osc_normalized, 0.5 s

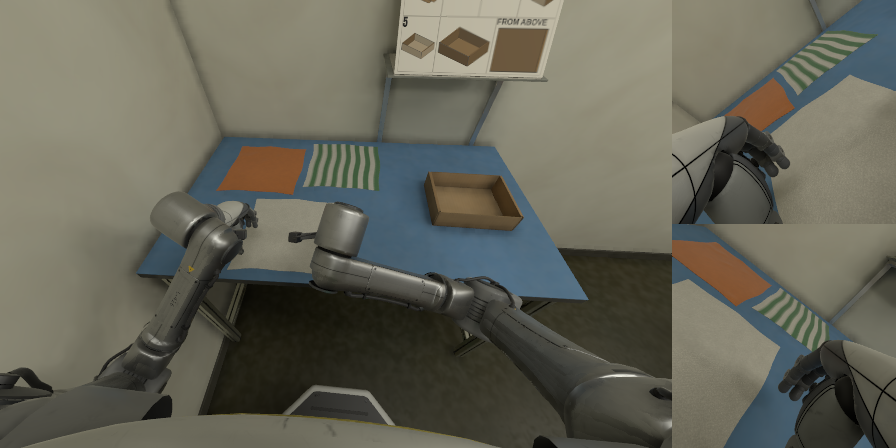R 504 38 898, 4 0 -100, 100 1 4, 69, tips 12 8 134, 25 94 135, 7 94 135, -11 94 131. L 503 278 892, 4 0 -100, -100 0 -4, 69, tips 12 -9 134, 25 -94 136, 6 -94 135, -11 -94 131. Base. Head 5 50. Camera 130 11 1415, 64 5 -77, 9 -100 0

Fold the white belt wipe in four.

[0.001, 0.000, 0.000, 0.000, 0.000, 0.000, -0.34, 0.000, 0.000, 0.000, 0.000, 0.000, 0.000, 0.000, 0.000, 0.000, 0.000, 0.000, 0.000, 0.000, -0.002, 0.000, 0.000, 0.000, 0.000, -0.33, 0.000, 0.000, 0.000, 0.000, 0.000, 0.000, 0.000, 0.000, 0.000, 0.000, 0.000, 0.000, -0.103, 0.275, 0.003, 0.000, 0.000]
